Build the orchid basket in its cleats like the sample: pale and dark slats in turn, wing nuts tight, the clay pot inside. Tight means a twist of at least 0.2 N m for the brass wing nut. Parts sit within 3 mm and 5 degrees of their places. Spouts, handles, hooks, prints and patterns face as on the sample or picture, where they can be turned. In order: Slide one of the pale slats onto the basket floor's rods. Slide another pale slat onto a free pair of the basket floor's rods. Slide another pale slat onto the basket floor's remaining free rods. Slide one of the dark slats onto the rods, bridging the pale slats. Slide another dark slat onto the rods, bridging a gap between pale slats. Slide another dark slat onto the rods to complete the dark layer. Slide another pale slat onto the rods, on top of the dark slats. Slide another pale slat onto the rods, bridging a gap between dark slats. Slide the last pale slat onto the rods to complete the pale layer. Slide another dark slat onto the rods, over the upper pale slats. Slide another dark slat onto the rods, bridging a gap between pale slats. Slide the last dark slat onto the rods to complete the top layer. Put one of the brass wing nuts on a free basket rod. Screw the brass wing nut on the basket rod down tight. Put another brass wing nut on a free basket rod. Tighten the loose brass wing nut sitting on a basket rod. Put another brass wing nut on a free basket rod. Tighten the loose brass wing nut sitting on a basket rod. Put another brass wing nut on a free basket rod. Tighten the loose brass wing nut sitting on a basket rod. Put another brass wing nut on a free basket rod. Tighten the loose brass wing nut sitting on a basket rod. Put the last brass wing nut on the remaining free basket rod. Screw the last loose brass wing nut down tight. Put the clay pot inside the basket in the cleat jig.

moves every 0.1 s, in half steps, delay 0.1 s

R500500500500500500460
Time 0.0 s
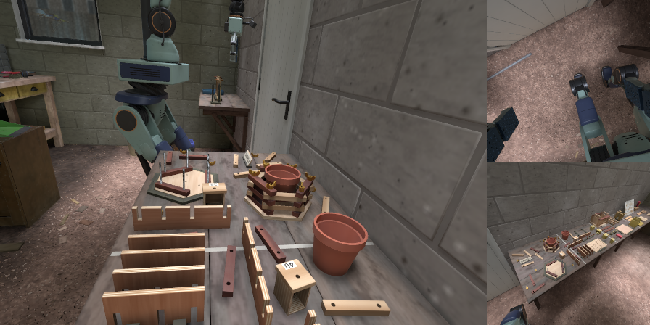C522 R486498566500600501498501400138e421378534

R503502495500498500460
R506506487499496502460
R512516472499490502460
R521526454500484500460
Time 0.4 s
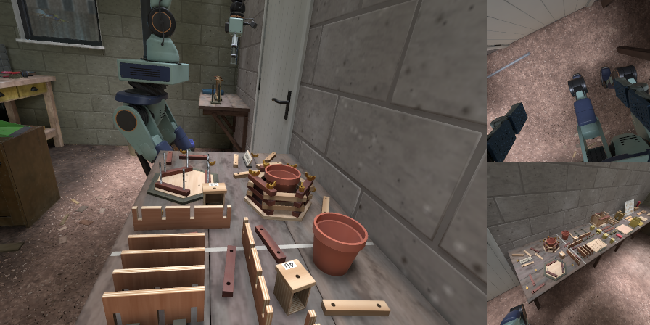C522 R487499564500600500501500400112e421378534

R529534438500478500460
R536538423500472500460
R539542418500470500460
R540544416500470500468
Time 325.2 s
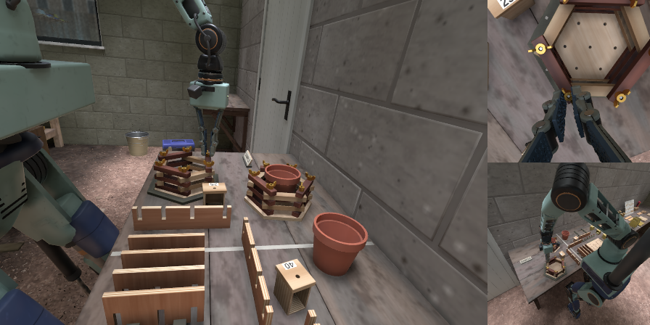C522 R478557418501600501403500525011e421419415

R500500500500608500500
R500500500500608500500
R500500500499608502500
R500500500499606502500e476524516
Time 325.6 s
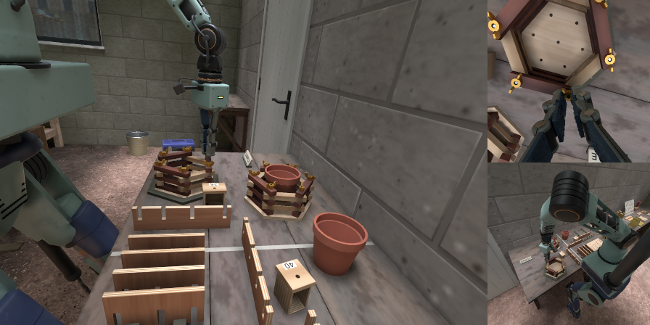C522 R478556418501600502442499582011e417423418

R500500500500578500500
R499500502500548500500
R500500500500494500500
hold
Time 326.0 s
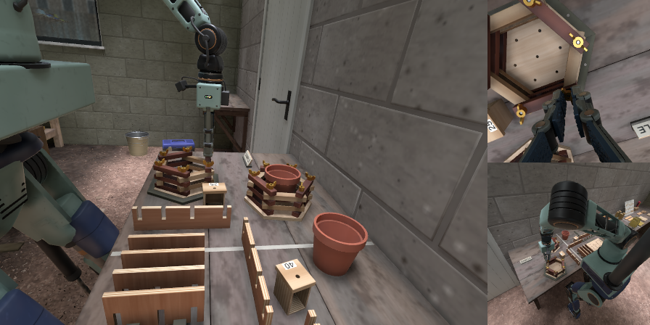C522 R478556418501600501497499600011e414427420

hold
hold
hold
R500500500500498500519
hold
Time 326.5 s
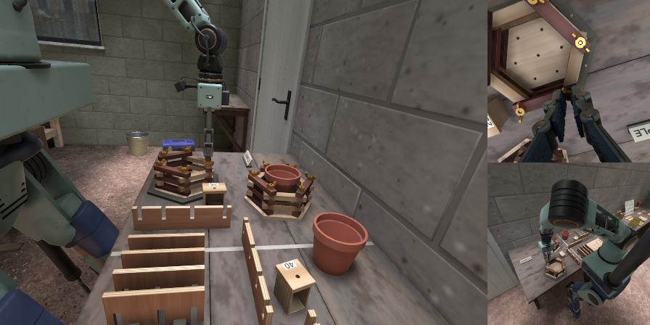C522 R478556418501600501488499599011e414426419

hold
hold
hold
hold
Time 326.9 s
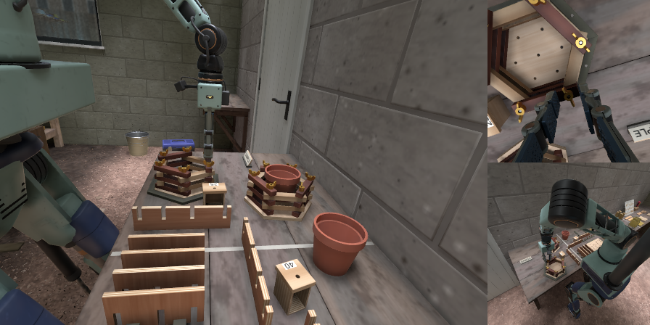C522 R478556418501600501487499599030e414426419

R500490500
R502478497
R510462487
R522452476500500500540e500476486
R540460454500500500540
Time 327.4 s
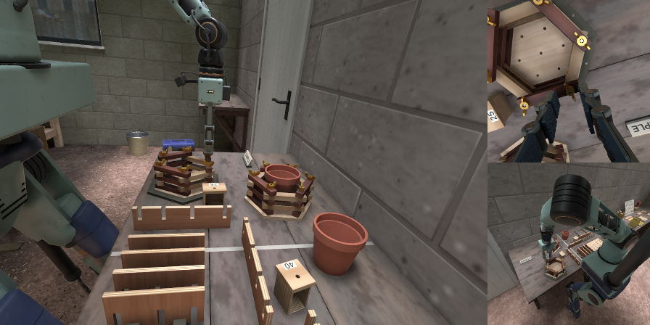C522 R480550416501600502487499599030e414422417

R557474434499500502540
R569484423499500502540
R570492421500500500540
R569498423500500500540
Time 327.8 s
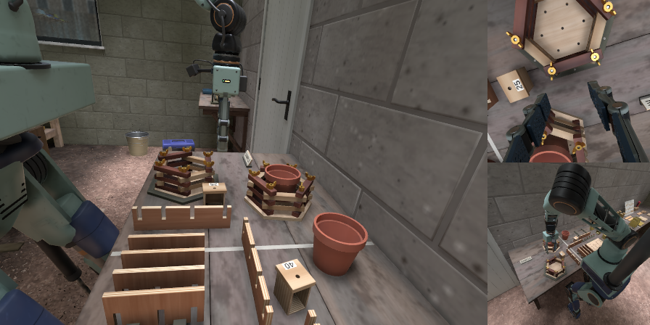C522 R491545404501600501487499599064e423420414

R569500423498500499535e573514489
R570500421e572518486
R569500423e575516478
R570500421e576516472
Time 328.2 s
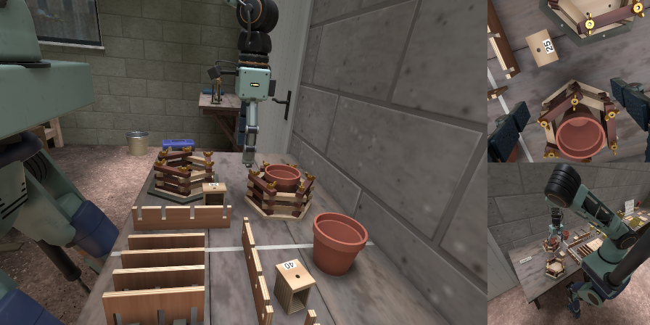C522 R506545387501600501487500599113e440422411

R570500421e573518470
R569500423e573520465
R569500423e571522461
R569502423e568524458
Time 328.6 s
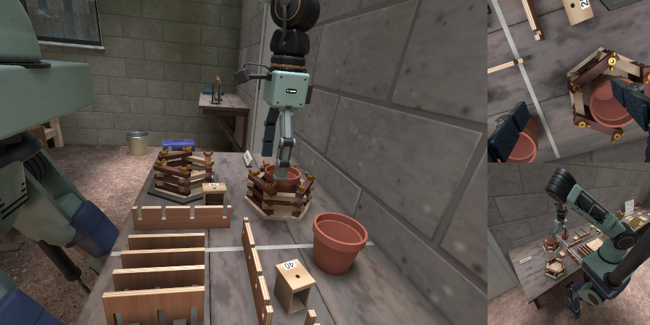C522 R521545369501600500487500599113e457426404

R570502421e569526453
R570502421e567528449
R569506423e563530447
R558512433e554530451
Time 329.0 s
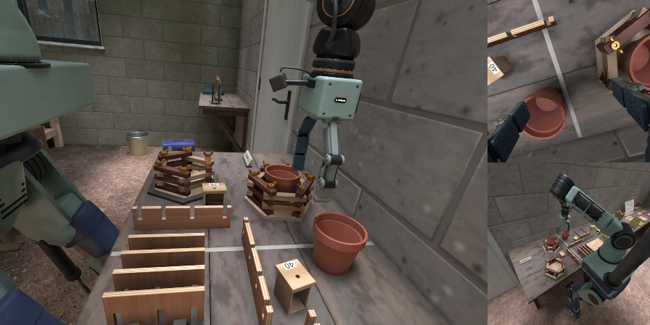C522 R536545352500600500487500599113e472432394

R547514447e543530461
R531516465
R516516482
R506510494
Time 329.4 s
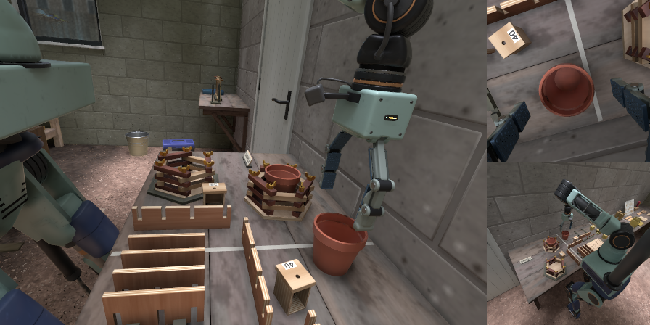C522 R546548341500600500487500599113e482438385

hold
hold
hold
R500510500
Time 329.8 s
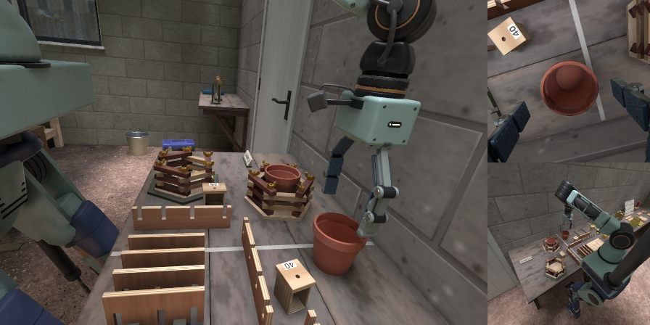C522 R547549340501600500487500599113e483439384

R502522501
R502532501
R501534503
R500532500
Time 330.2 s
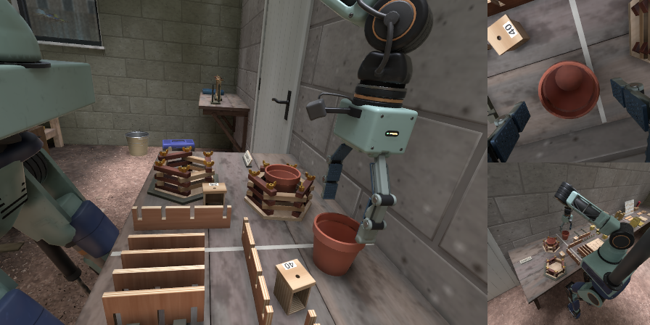C522 R548553340501600500487500599113e484441384

R502522501501500498500
R500516500
R500508500
R500504500
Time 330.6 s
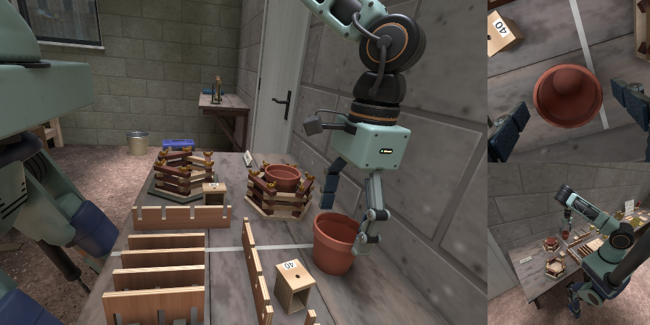C522 R548559340501600500487500599113e485444383

hold
hold
hold
R500500500500500500470
hold
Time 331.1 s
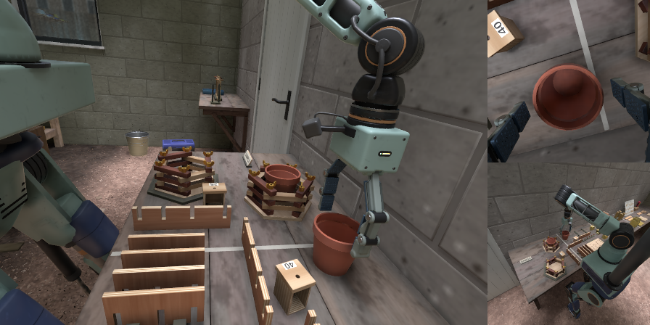C522 R548559340501600500487500599113e485444383

hold
hold
hold
hold
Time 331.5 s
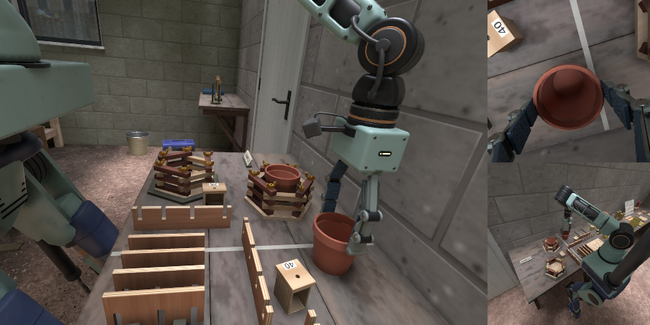C522 R548559340502600500487500599090e485444383

hold
hold
R500488500
R500474500
R501446498
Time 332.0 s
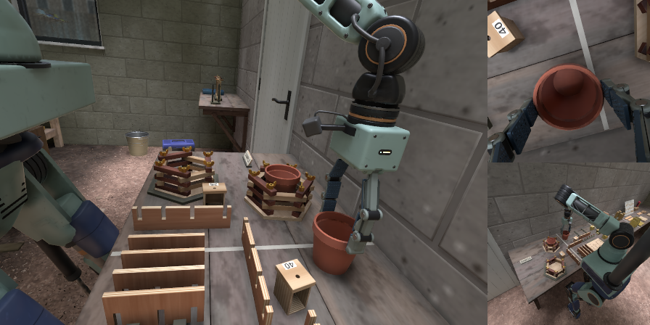C522 R548558340501600500487500599090e485444383

R500422500e480462509
R494404506
R485402512499496502500
R462414531499482502500
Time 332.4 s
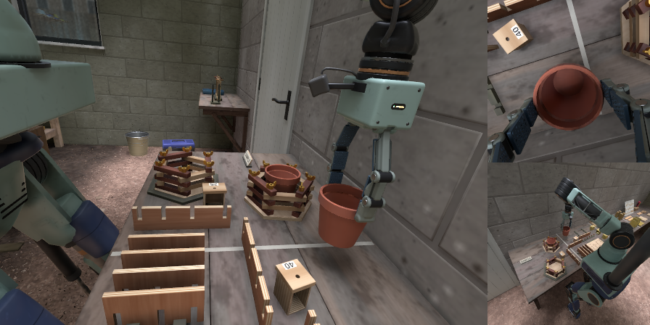C522 R547541341502600500486500599090e481436385

R438438547500468500500
R422460562500456500500
R416478568499452502500e421446536
R416492568501452503500e423456533
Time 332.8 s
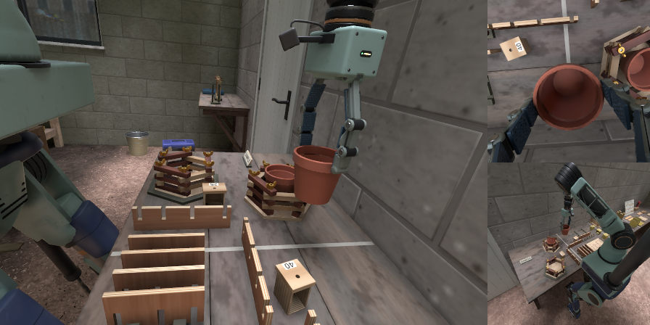C522 R533529351502600500462501592090e467421391

R412496570501452503500
R414498567501452503500
R413498568501452503500
R416498568500452500500
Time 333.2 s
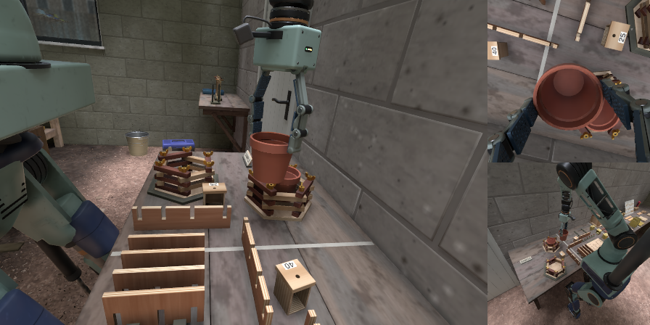C522 R512528368502600500428501570090e445408397

R415498570500452500500
R413498568501452503500
R413498568501452503500e428470491
R416500568501452503500e428474491
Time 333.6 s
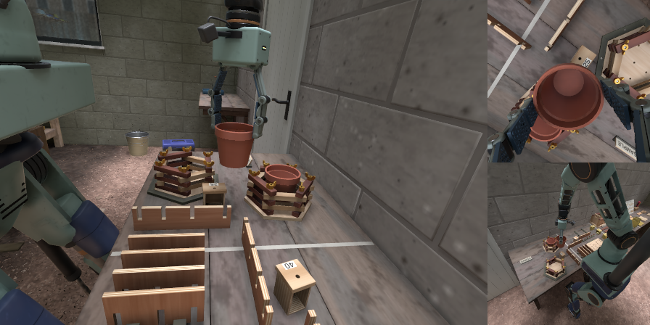C522 R496528381502600500410502544090e432401396

R413500568502452501500e431476486
R415500570502454501500e438476483
R416502568499452502500e443480481
R425508560499458502500e456490487
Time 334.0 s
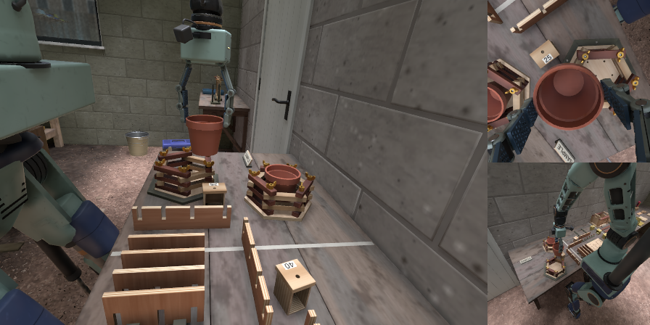C522 R477529396502600501400502509090e417396393

R436512550502464501500e468494492
R457512532502476501500
R477512519502486501500
R493508507501494503500
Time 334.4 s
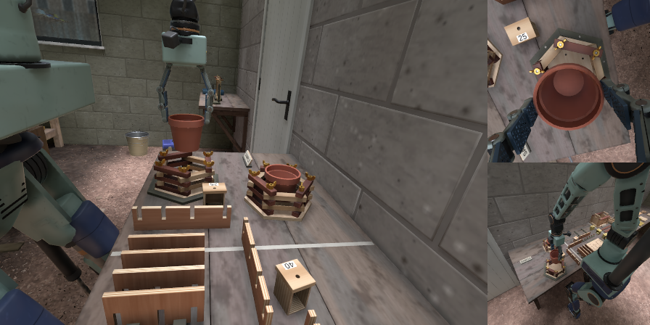C522 R465532406502600501401502486090e409395392

R499502502
R500498500500500500500
hold
R500500500
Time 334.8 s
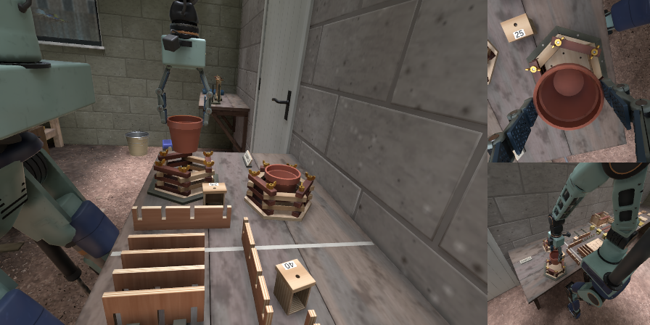C522 R464533406501600501401501484090e409395393

R500510500
R500522500
R500532500
R500538500
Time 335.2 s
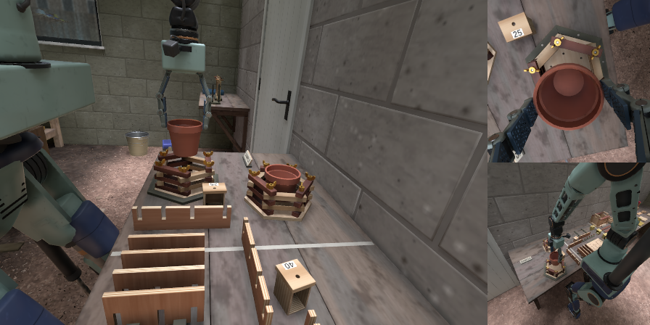C522 R464536406501600501401501484090e411396394

R500540500
R500542500
R500544500
R500542500
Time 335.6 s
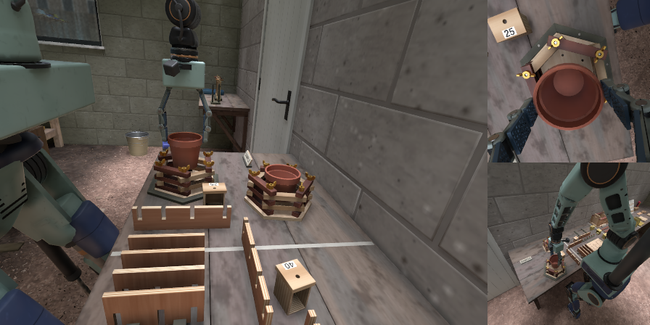C522 R464546406501600501401501484090e416401400

R500538500
R501534498
R499528497
R498522499e514516511
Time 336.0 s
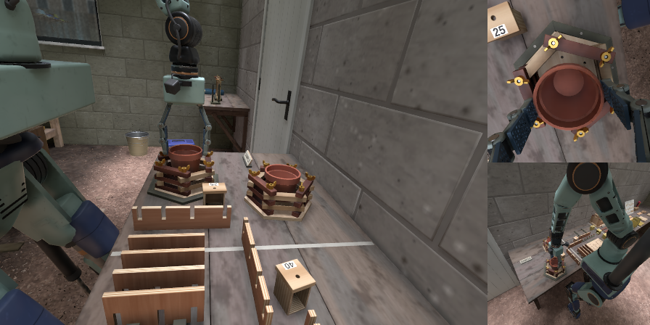C522 R464555406501600501401501484090e423406404

R500514500e506512509
R500506500e504506505
R500502500500500500490e502502501
Re502502501
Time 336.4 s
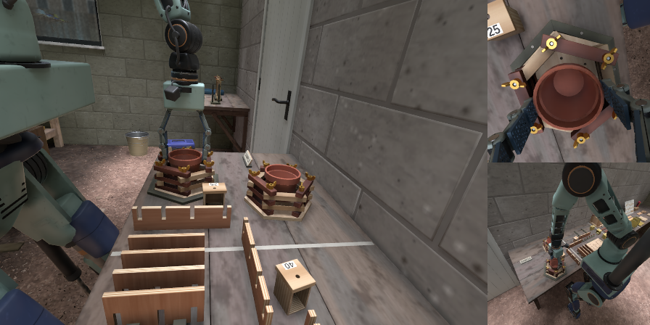C522 R464557406501600501401501484090e425408406

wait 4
R500498500
hold
hold
hold
R500500500500500500512
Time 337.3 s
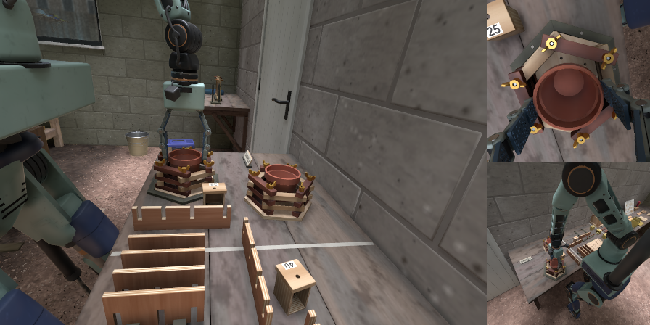C522 R464557406501600501401501484090e425408406

hold
hold
hold
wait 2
R500494500
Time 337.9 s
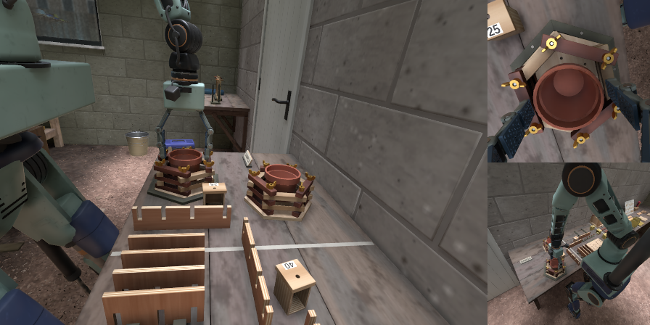C522 R464557406501600501401501484102e425408406

R500484500
R500468500
R500452500
R498434499
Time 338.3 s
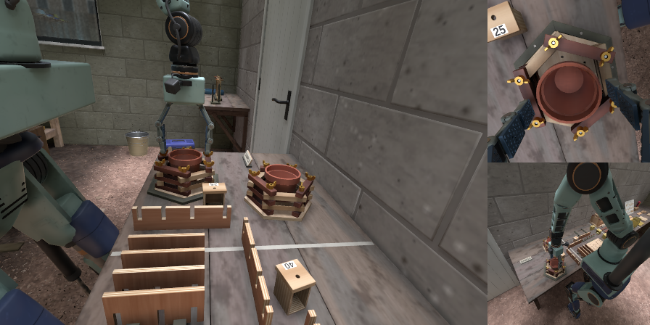C522 R464552406501600501401501484102e422406404

R498426499
R500430500
R500442500
R502460501
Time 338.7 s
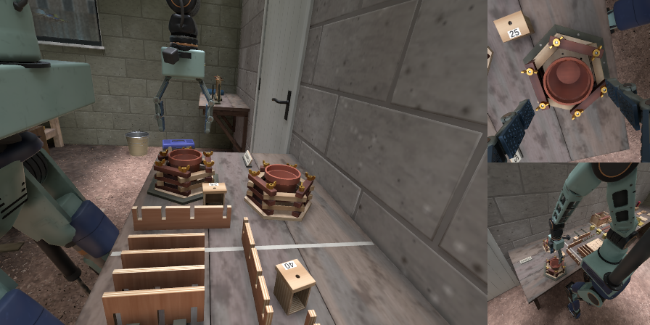C522 R464537406501600501401501484102e413397395

R502478501
R502490501
hold
R500500500
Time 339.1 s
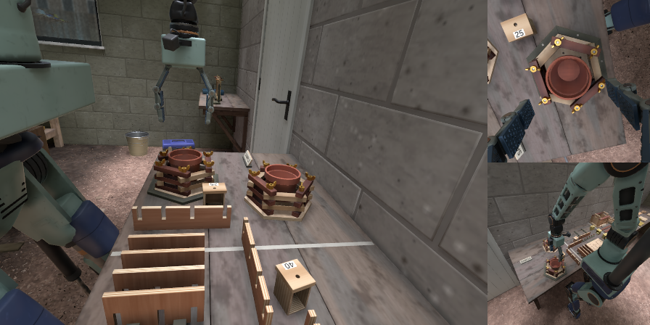C522 R464532406501600501401501484102e410394392

hold
hold
hold
hold
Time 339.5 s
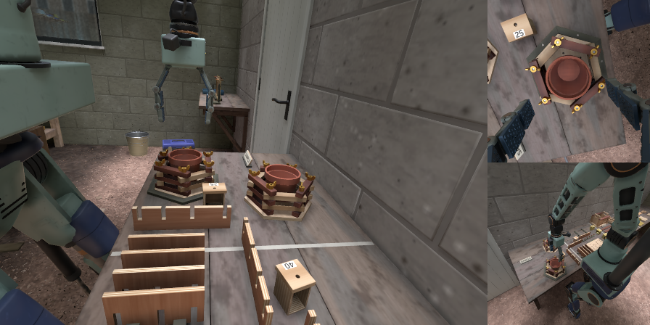C522 R464532406501600501401501484102e410394392

hold
hold
hold
hold
